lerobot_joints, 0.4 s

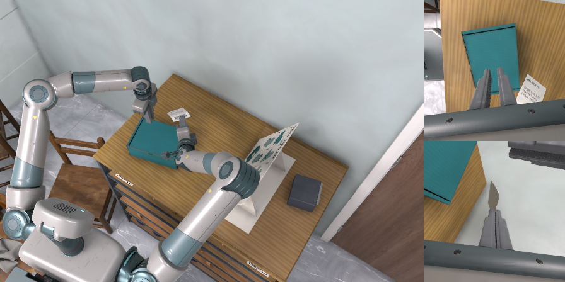R joints 131 24 -144 123 -2 -42 42, 707 -43 229, 80 49 -33, 24 24 94, 0. L joints 125 16 -119 81 -55 79 -33, 660 84 230, 3 0 -100, 100 7 3, 14. Torso joints 645. Base. Camera -98 -521 1544, 49 21 -85, 39 -92 0
{"right_j1.pos": 131.5, "right_j2.pos": 23.9, "right_j3.pos": -143.8, "right_j4.pos": 123.0, "right_j5.pos": -2.4, "right_j6.pos": -41.9, "right_j7.pos": 42.1, "right_grip.pos": 0, "left_j1.pos": 125.1, "left_j2.pos": 16.5, "left_j3.pos": -119.1, "left_j4.pos": 80.9, "left_j5.pos": -55.4, "left_j6.pos": 79.5, "left_j7.pos": -33.0, "left_grip.pos": 11, "t1.pos": 645.3, "forward.pos": 0.0, "left.pos": 0.0, "turn_left.pos": 0.0}

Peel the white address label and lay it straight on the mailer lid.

{"right_j1.pos": 119.8, "right_j2.pos": 1.8, "right_j3.pos": -129.3, "right_j4.pos": 125.0, "right_j5.pos": 31.1, "right_j6.pos": -88.7, "right_j7.pos": 44.3, "right_grip.pos": 0, "left_j1.pos": 125.1, "left_j2.pos": 16.5, "left_j3.pos": -119.1, "left_j4.pos": 81.0, "left_j5.pos": -55.4, "left_j6.pos": 79.4, "left_j7.pos": -33.0, "left_grip.pos": 11, "t1.pos": 645.0, "forward.pos": 0.0, "left.pos": 0.0, "turn_left.pos": 0.0}
